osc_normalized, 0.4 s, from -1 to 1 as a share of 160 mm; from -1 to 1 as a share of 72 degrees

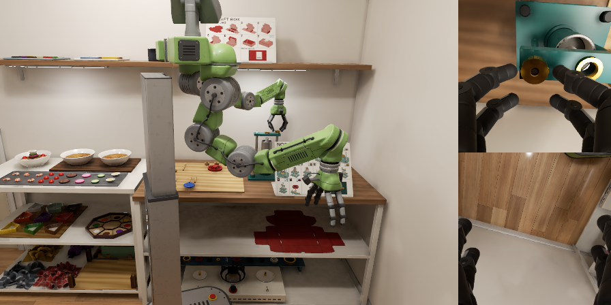R 379 -422 1014, 0 0 -100, 0 100 0, 126, tips 18 -74 147, 18 74 147, -18 74 147, -18 -74 147. L 647 470 1079, 0 1 -100, -96 27 0, 36, tips 18 26 147, 18 -26 146, -18 -26 147, -18 26 146. Base. Camera -232 -1230 1522, 31 90 -30, 95 -32 1

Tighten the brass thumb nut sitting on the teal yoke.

[0.000, 0.000, 0.000, 0.000, 0.000, 0.000, -1.00, 0.000, 0.000, 0.000, 0.000, 0.000, 0.000, 0.000, 0.000, 0.000, 0.000, 0.000, 0.000, -0.088, -0.020, -0.021, -0.002, 0.001, 0.637, 0.43, 0.000, 0.000, 0.000, 0.000, 0.000, 0.000, 0.000, 0.000, 0.000, 0.000, 0.000, 0.000, 0.000, 0.000, 0.000]
